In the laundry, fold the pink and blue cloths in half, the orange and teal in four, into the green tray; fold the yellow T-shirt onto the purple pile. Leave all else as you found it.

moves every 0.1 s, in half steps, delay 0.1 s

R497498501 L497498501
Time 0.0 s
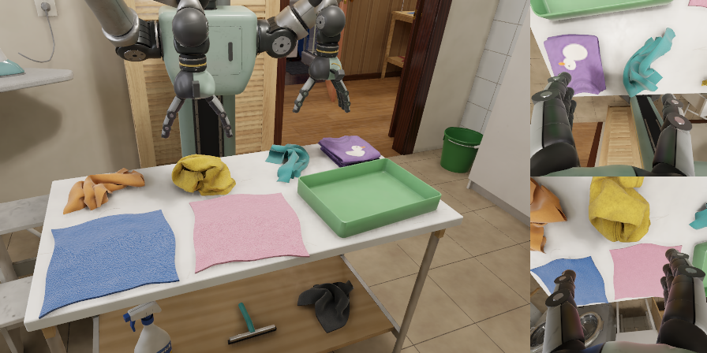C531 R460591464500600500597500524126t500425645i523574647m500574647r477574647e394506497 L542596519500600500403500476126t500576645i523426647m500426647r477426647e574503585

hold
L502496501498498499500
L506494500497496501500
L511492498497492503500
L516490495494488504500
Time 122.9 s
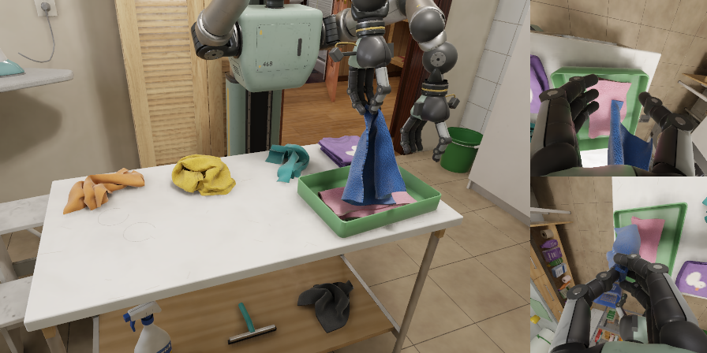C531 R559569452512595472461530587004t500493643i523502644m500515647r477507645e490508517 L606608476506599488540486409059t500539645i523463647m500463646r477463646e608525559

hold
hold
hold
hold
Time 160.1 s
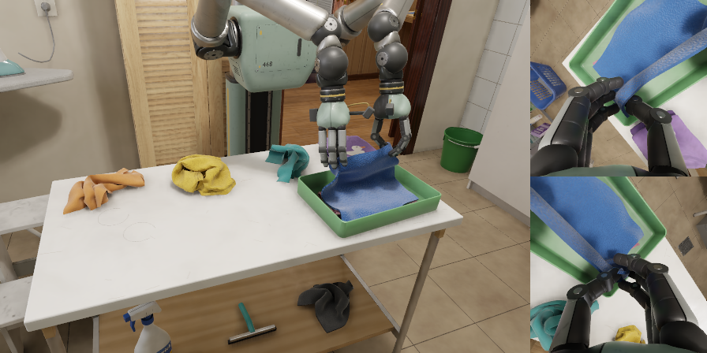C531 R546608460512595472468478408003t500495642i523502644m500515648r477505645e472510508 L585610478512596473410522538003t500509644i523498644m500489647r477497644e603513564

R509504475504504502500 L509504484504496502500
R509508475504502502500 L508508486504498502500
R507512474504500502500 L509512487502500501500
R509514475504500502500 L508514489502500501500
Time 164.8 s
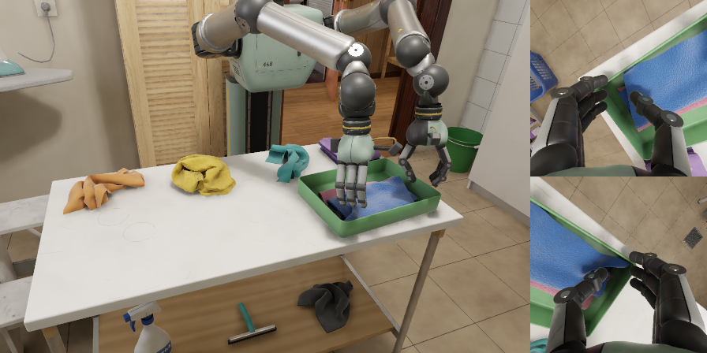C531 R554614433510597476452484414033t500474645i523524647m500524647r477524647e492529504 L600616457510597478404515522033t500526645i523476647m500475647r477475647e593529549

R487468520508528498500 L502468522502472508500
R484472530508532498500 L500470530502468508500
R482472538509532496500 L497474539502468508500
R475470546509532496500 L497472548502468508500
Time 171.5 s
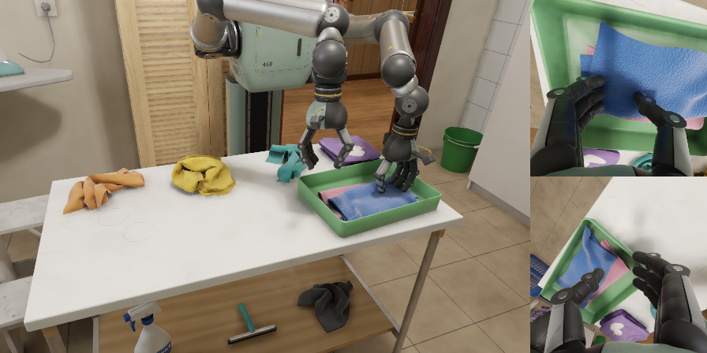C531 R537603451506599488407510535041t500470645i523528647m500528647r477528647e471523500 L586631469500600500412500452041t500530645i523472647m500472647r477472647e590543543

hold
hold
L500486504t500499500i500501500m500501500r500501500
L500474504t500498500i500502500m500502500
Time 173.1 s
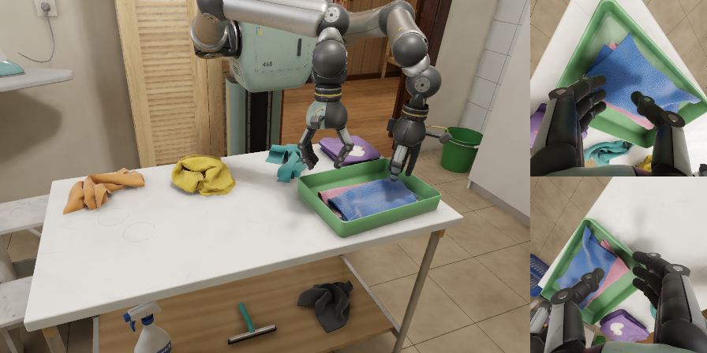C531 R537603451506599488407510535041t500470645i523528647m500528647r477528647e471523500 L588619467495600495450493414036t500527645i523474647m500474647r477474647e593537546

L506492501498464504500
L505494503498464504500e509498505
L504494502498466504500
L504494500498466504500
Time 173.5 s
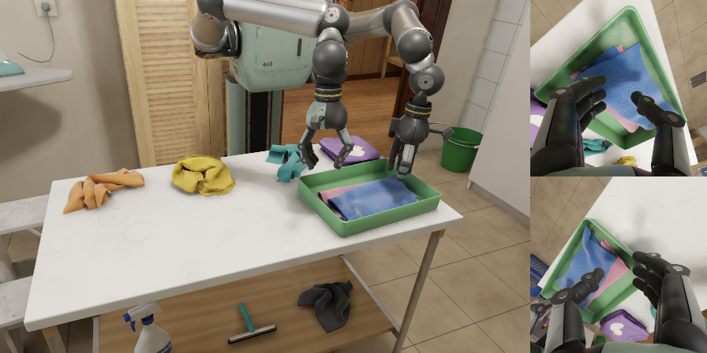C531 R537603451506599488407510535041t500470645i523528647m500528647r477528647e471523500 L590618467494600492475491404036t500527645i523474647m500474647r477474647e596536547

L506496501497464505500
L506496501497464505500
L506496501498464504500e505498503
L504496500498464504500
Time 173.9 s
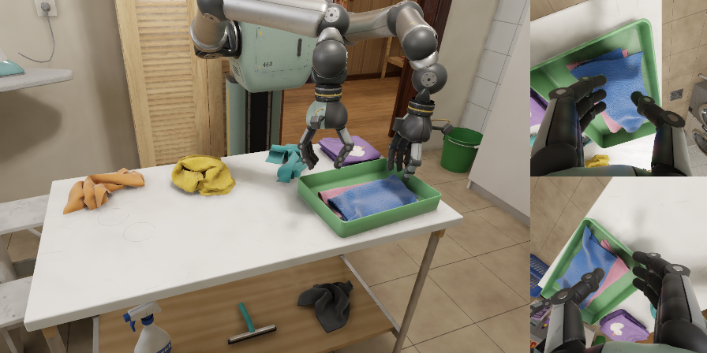C531 R537603451506599488407510535041t500470645i523528647m500528647r477528647e471523500 L591617466493599488503489401036t500527645i523474647m500474647r477474647e600537549

L504496500498466504500
L506498501498466504500
L507498499498464504500
L505498498499464506500e499504497
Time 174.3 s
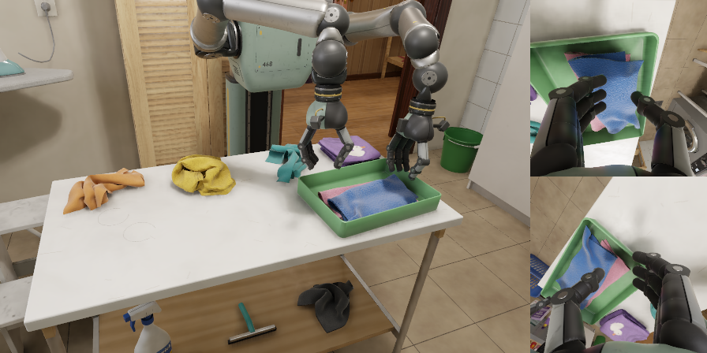C531 R537603451506599488407510535041t500470645i523528647m500528647r477528647e471523500 L592617465495599485529487405036t500527645i523474647m500474647r477474647e603537550

L505500498501466507500
L505498498504466509500
L506500497505466512500
L507500495505468512500e476510485
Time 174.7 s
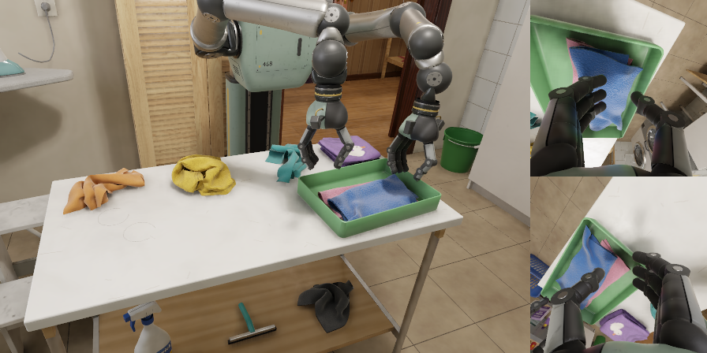C531 R537603451506599488407510535041t500470645i523528647m500528647r477528647e471523500 L594617464492599485555492417036t500527645i523474647m500474647r477474647e603538550

L509502496506468510500e475506487
L509500496504466509500e476512485
L507502495505466512500e475522482
L509504496505468512500e471520482
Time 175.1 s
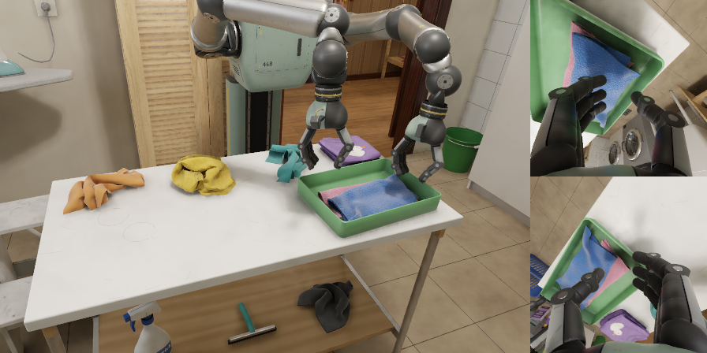C531 R537603451506599488407510535041t500470645i523528647m500528647r477528647e471523500 L596617462489598486572499431036t500527645i523474647m500474647r477474647e599540548

L510504494505468512500e475518484
L507504495505466512500
L507504495503466511500
L508506498504468509500e482522488
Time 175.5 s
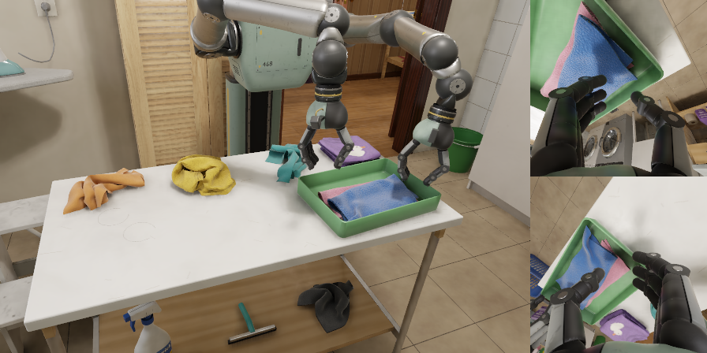C531 R537603451506599488407510535041t500470645i523528647m500528647r477528647e471523500 L598619460483598487588510454036t500527645i523474647m500474647r477474647e595543545

L508506498506466510500
L505506498505466512500
L504508500505466512500
L506508501505466512500
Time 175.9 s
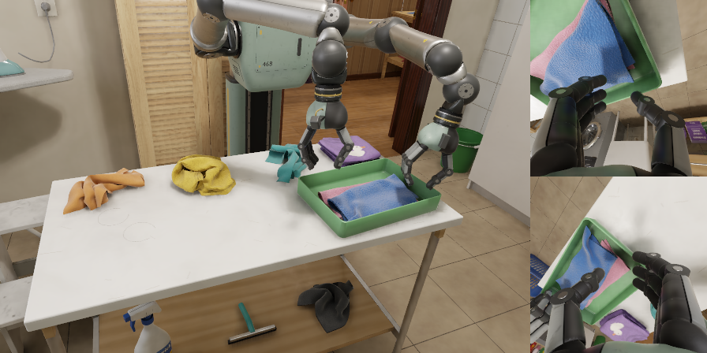C531 R537603451506599488407510535041t500470645i523528647m500528647r477528647e471523500 L600620458478596486596519479036t500527645i523474647m500474647r477474647e591548542

L505508503505466512500
L503508504505468512500
L500508504504472509500e511510501
L500510504503478506500e513506505
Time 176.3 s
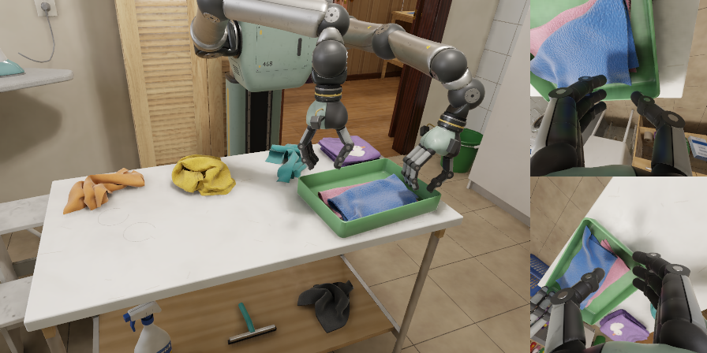C531 R537603451506599488407510535041t500470645i523528647m500528647r477528647e471523500 L601622457474595484596527505036t500527645i523474647m500474647r477474647e590552541

L501514507502486505500
L499518506
L497520505
L497522505
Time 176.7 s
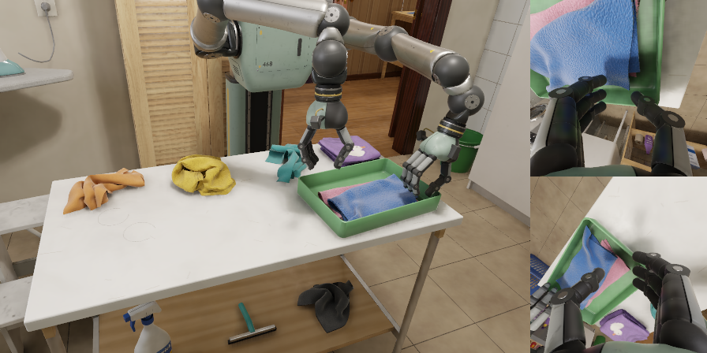C531 R537603451506599488407510535041t500470645i523528647m500528647r477528647e471523500 L601626457472594482594530513036t500527645i523474647m500474647r477474647e592553542

L498520508
L498512508
L499504506
hold
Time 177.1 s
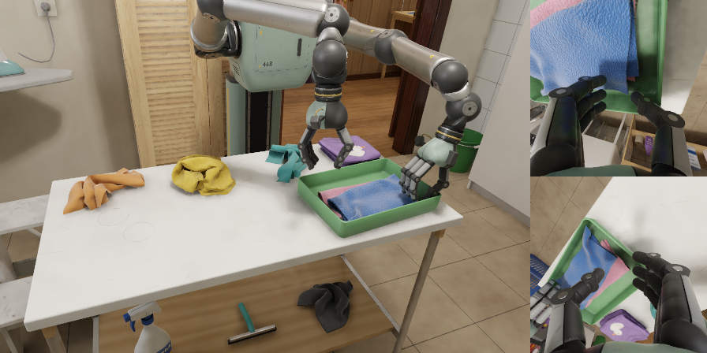C531 R537603451506599488407510535041t500470645i523528647m500528647r477528647e471523500 L601629457472594482595530513035t500527645i523474647m500474647r477474647e592556542

hold
L499504506
L499506506499500502500t500502500
L498508508498500504500
L498512508497500505500t500503500
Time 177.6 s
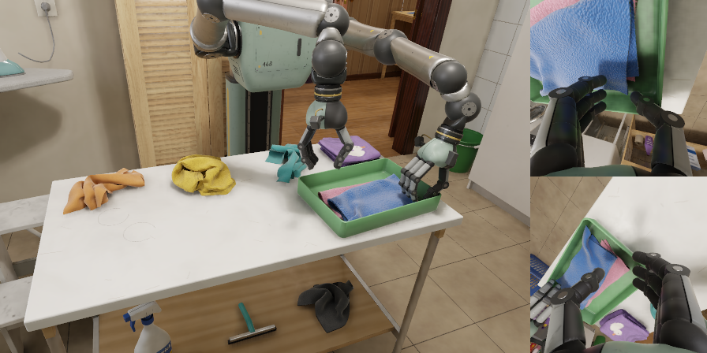C531 R537603451506599488407510535041t500470645i523528647m500528647r477528647e471523500 L601630457473595482595530513035t500526645i523474647m500474647r477474647e592556542

L500514509
L502516510499500506500
L500520509498498508500t500505501
L502524508498498508500
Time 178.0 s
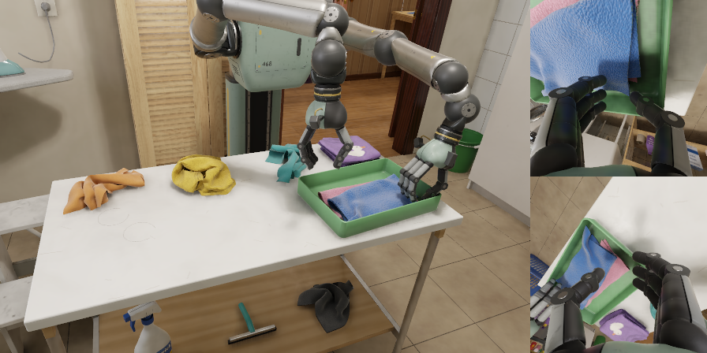C531 R537603451506599488407510535041t500470645i523528647m500528647r477528647e471523500 L600630457471594481594532511034t500525644i523474647m500474647r477474647e593557542

L504524509t500506501
L504524509500500509500t500507501
hold
Lt500508501
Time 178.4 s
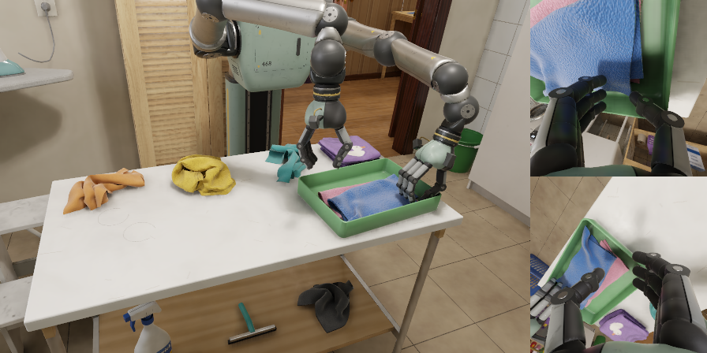C531 R536603451506599488407510535041t500470645i523528647m500528647r477528647e471523500 L599631456470593480594532511033t500525644i523474647m500474647r477474647e593557542

L508522511t500509502
hold
L508520511t500509501
L510510512t500509501
L510496512
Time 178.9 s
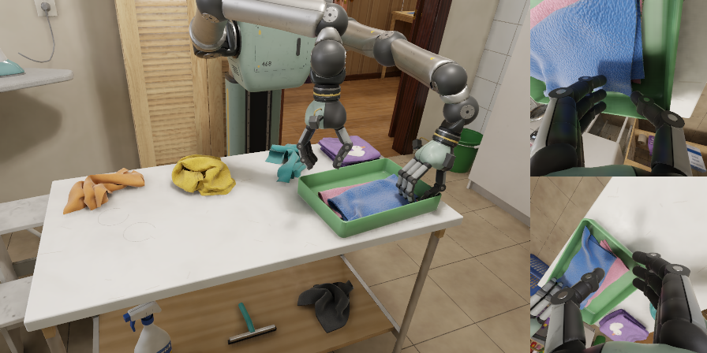C531 R536603451506599488407510535041t500470645i523528647m500528647r477528647e471523500 L599631456470593480594532511035t500527645i523474647m500474647r477474647e593557542

L508474511
L502450508
L496438507t500498500
L494440506t500495499e493474501
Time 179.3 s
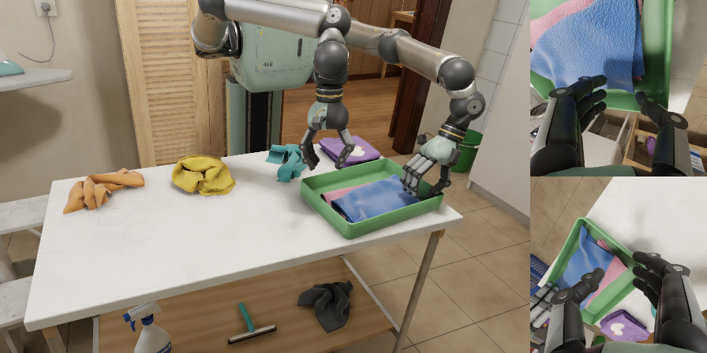C531 R538603451506599488407510535041t500470645i523528647m500528647r477528647e471523500 L601626457467592480593535512042t500534646i523474647m500474647r477474647e595554543

L494456506t500494499e492482498
L496470507e496488500
L499484506
Lt500498500
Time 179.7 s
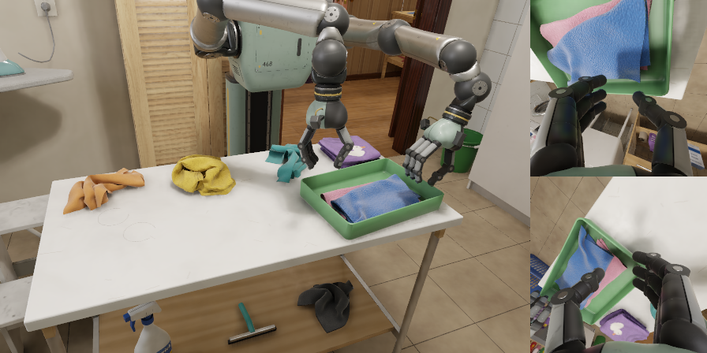C531 R537603451506599488407510535041t500470645i523528647m500528647r477528647e471523500 L600616457467592480593536512038t500530645i523474647m500474647r477474647e594549543

hold
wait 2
L496498507
L494498506
hold
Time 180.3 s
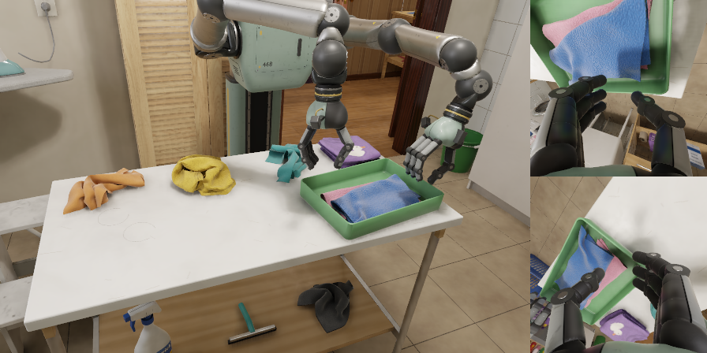C531 R537603451506599488407510535041t500470645i523528647m500528647r477528647e471523500 L600616457467592480593536512036t500528645i523474647m500474647r477474647e594548543

L496500507
hold
hold
L495502513503498495500t500501500i500499500m500499500r500499500e502498501
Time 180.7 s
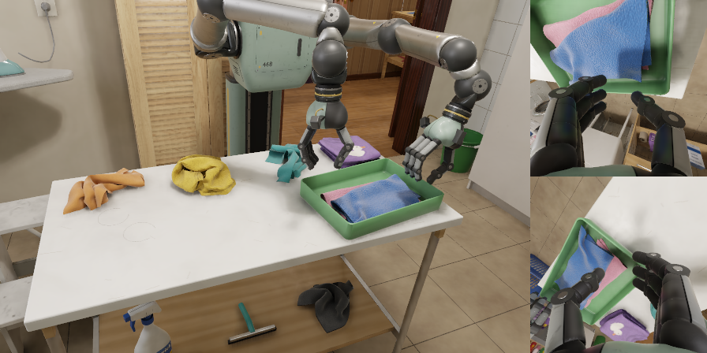C531 R537603451506599488407510535041t500470645i523528647m500528647r477528647e471523500 L600616457467592480593536512036t500528645i523474647m500474647r477474647e594548543

L491506520507494488500i500498500m500498500r500498500e504494502
L488508527512492482500t500502500e501488503
L486514531518492475500e491482500
L487516529519490474500t500503500i500498500m500498500r500498500e477488492
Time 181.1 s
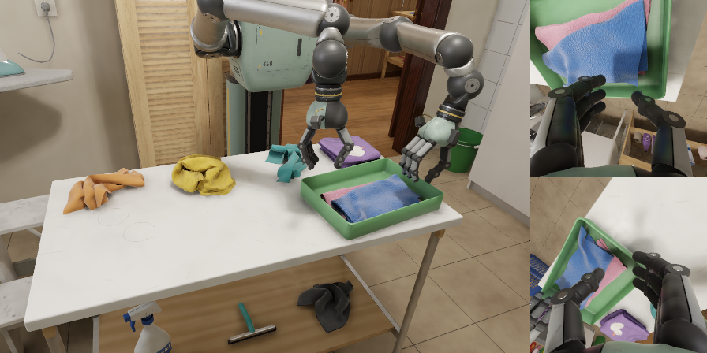C531 R537603451506599488407510535041t500470645i523528647m500528647r477528647e471523500 L599617459473595483594530515038t500528645i523473647m500473647r477473647e595546544

L487520525517490473500t500501500e457500484
L490522519515492476500t500503500i500497500m500497500r500497500e441508479
L492522514513494480500t500502500i500498500m500498500e441514479
L494524511507496488500e472512489
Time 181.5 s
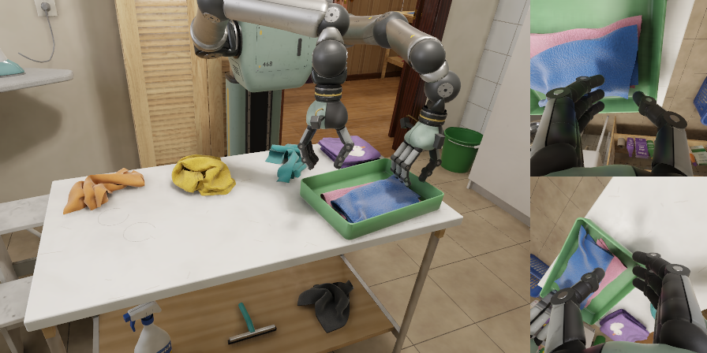C531 R537603451506599488407510535041t500470645i523528647m500528647r477528647e471523500 L597622464495600496597506525042t500530645i523471647m500471647r477471647e588544542

L497530510e503508499
L502526510e509512500
L502518508e501514498
L500510504e495510497
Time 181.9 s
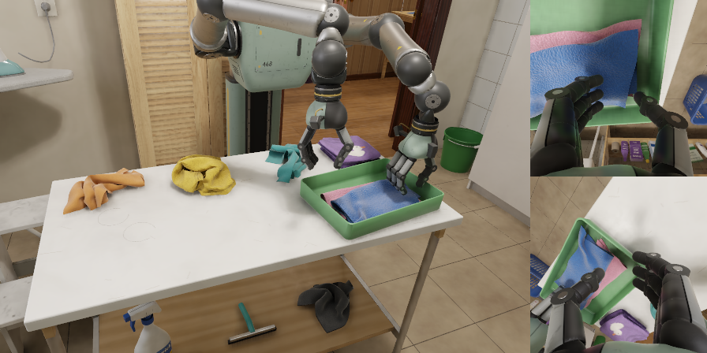C531 R537603451506599488407510535041t500470645i523528647m500528647r477528647e471523500 L597627465501600499596500527045t500532645i523470647m500470647r477470647e587545542

hold
hold
hold
hold
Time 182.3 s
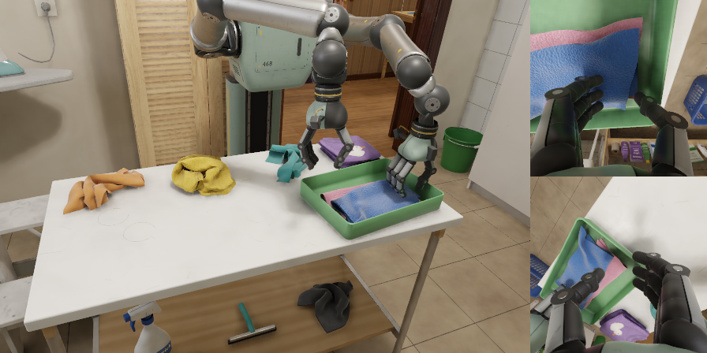C531 R537603451506599488407510535041t500470645i523528647m500528647r477528647e471523500 L597629465501600499596500527045t500532645i523470647m500470647r477470647e587546541

hold
hold
L501498507
hold
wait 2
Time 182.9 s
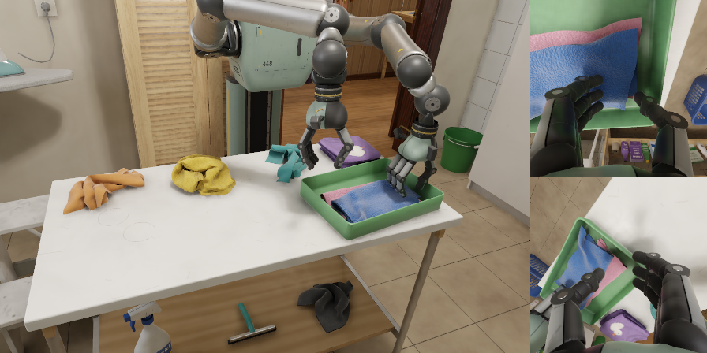C531 R537603451506599488407510535041t500470645i523528647m500528647r477528647e471523500 L597629465501600498596500527045t500532645i523470647m500470647r477470647e588545542

L500502504
L498504504
L497506505
L497506505
L497506505
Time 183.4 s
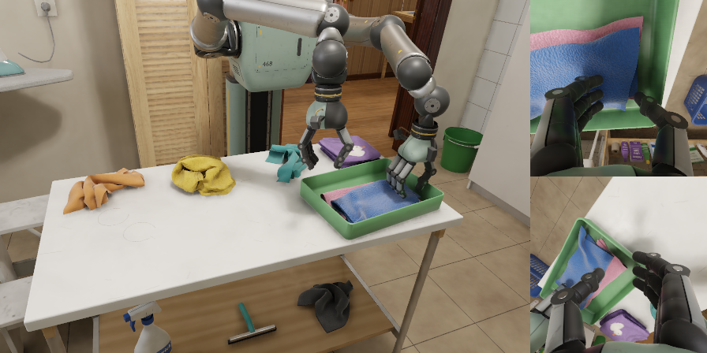C531 R537603451506599488407510535041t500470645i523528647m500528647r477528647e471523500 L597630465501600498596500527045t500532645i523470647m500470647r477470647e587546542

L497506505
hold
hold
hold
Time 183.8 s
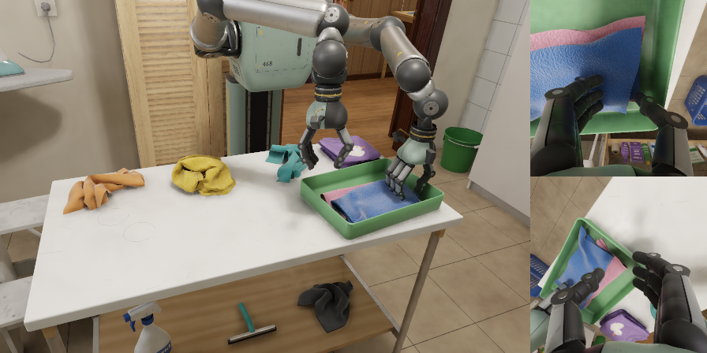C531 R537603451506599488407510535041t500470645i523528647m500528647r477528647e471523500 L597631465501600499596500527045t500532645i523470647m500470647r477470647e587547541

Lt500499500i500501500m500501500r500501500
hold
L497500505
L495500504t500495499i500502500m500502500r500502500
L495500504t500498500
L495498504i500501500m500501500r500501500
L495498504t500496499i500503499m500503499r500503499
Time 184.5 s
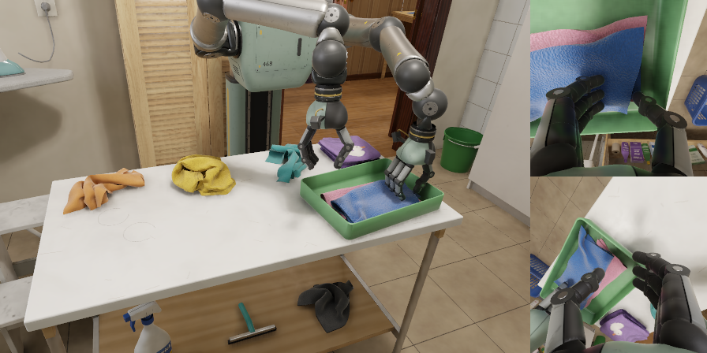C531 R537603451506599488407510535041t500470645i523528647m500528647r477528647e471523500 L596631465501600498596500527040t500529645i523471647m500471647r477471647e587547541

L495498504t500499500i500501500m500501500r500501500
L495498504t500496500i500504500m500504500r500505500
L495498504t500499500i500501500m500501500r500501500
Lt500495499i500502500m500502500r500502500
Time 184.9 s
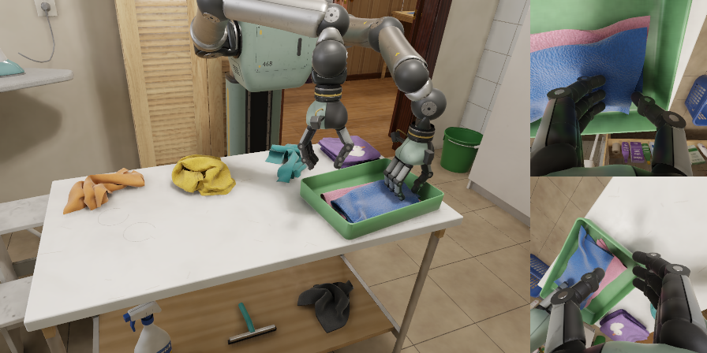C531 R537603451506599488407510535041t500470645i523528647m500528647r477528647e471523500 L595631465501600498596500527036t500527645i523473646m500473646r477473646e586547541

L497500505t500490497i500505499m500505499r500504499
Lt500487497i500506499m500506499r500506499
Lt500489497i500506499m500506499r500506499
Lt500492498i500505499m500505499r500506499
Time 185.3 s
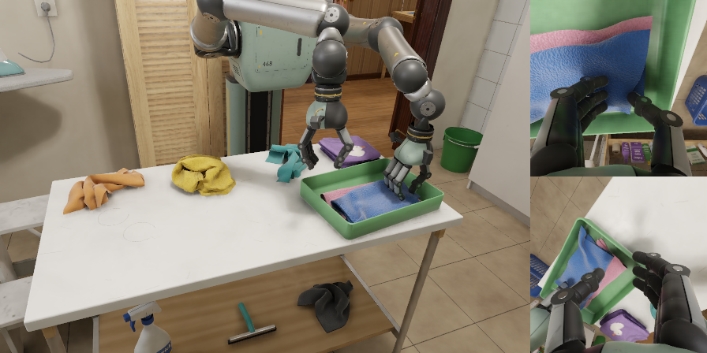C531 R537603451506599488407510535041t500470645i523528647m500528647r477528647e471523500 L595631464501600499596500527024t500519643i523478646m500478646r477478646e586547541

L499498506t500497500
Lt500500501i500502500m500502500r500502500
Lt500511504i500496502m500496502r500496502
hold
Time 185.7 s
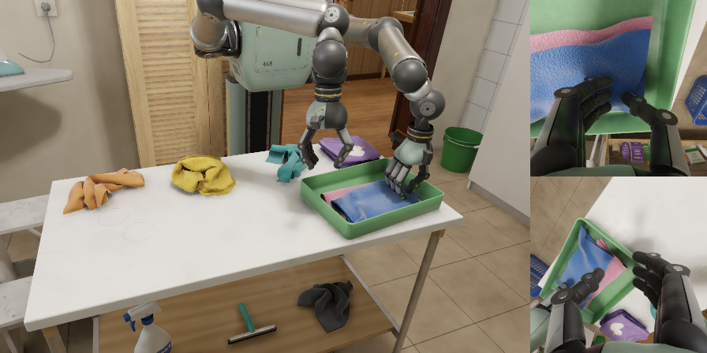C531 R537603451506599488407510535041t500470645i523528647m500528647r477528647e471523500 L595631464501600498596500527014t500514642i523482645m500482645r477483645e586547541

Lr500496501
hold
Lt500502500m500499500
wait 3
Lt500501500i500499500m500499500r500499500
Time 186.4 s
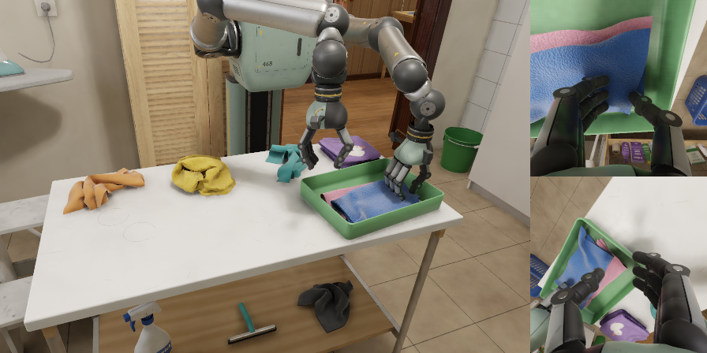C531 R537603451506599488407510535041t500470645i523528647m500528647r477528647e471523500 L595631464501600498596500527028t500523645i523478647m500478647r477478647e586547541

L502498505499500502500t500502500i500498500r500498500
L503498506500500504500t500503500i500497500m500497500r500497500
L505498507499500506500t500502500i500499500m500499500r500499500
L503500506497500505500t500504500i500496500m500496500r500496500
L505498507497500505500t500501500i500499500m500498500r500499500
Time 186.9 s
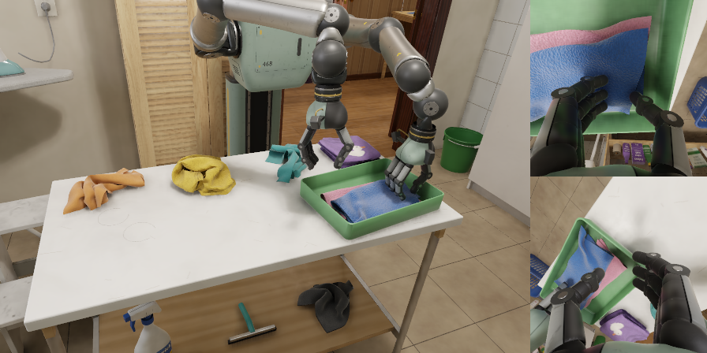C531 R537603451506599488407510535041t500470645i523528647m500528647r477528647e471523500 L595631465498600498596503527032t500525645i523476647m500476647r477476647e587547541

L504498509499500506500t500504500i500495500m500495500r500496500
L502498508499500506500t500501500i500499500m500499500r500499500
L502500505t500505500i500496500m500496500r500496500
L502500505499500502500i500497500r500496500
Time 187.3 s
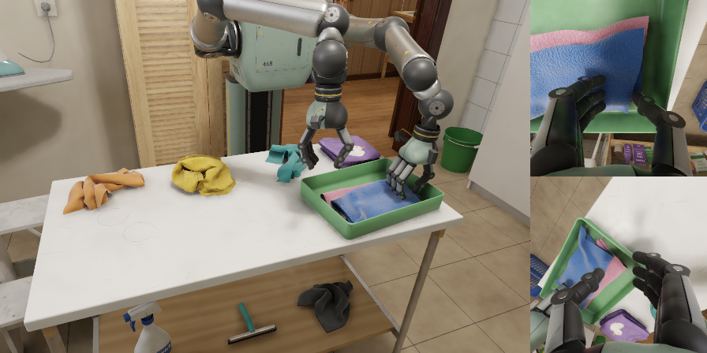C531 R537603451506599488407510535041t500470645i523528647m500528647r477528647e471523500 L596631465494600497596507527037t500528645i523473647m500473647r477474647e591547542

L501498507499500502500
hold
hold
hold
